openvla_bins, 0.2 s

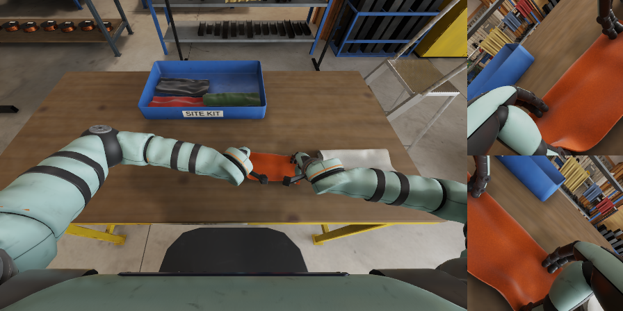R 203 51 600, -3 50 86, 12 -86 50, 59, tips 13 3 105, 18 75 105, 3 75 105. L 37 34 616, 5 51 86, -17 85 -49, 60, tips 13 -3 104, 18 -75 105, 3 -76 105. Base. Head 0 55. Camera 559, 0 -52 -86

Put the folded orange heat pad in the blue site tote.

128 129 129 128 128 128 189 128 128 128 128 128 128 128 128 128 128 129 130 128 128 128 187 128 128 128 128 128 128 128 128 128 128 128 128 128 128
